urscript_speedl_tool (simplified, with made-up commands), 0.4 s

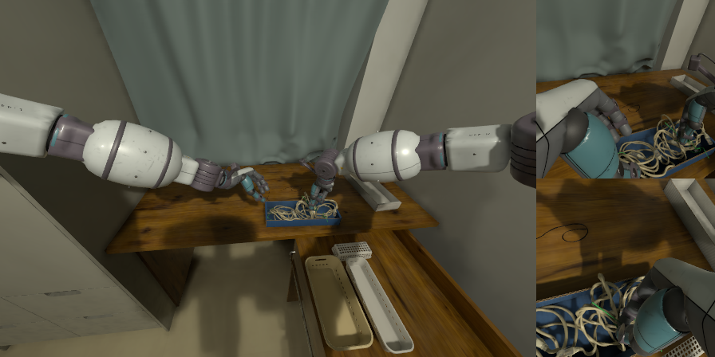R 202 575 587, -32 91 -25, 62 40 67, 0, tips 22 50 152, 26 65 154, 9 56 78. L -20 459 542, 64 76 -7, -12 0 -99, 41, tips 21 -27 153, 30 -88 154, 6 -89 154. Base. Head 0 36. Camera 751, 0 58 81, 100 0 0

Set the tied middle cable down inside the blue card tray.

right: speedl(in_tool([0.004, 0.001, -0.001, -0.14, -0.56, -0.87]), a=5)
right: rq_move(255)
right: set_thumb([0.000, 0.000, 0.000])
right: set_index([0.000, 0.000, 0.000])
right: set_middle([0.000, 0.000, 0.000])
left: speedl(in_tool([0.000, 0.000, 0.000, 0.00, 0.00, 0.00]), a=5)
left: rq_move(168)
left: set_thumb([0.000, 0.000, 0.000])
left: set_index([0.000, 0.000, 0.000])
left: set_middle([0.000, 0.000, 0.000])
set_base([0.000, 0.000, 0.000])
set_head([0.00, 0.00])
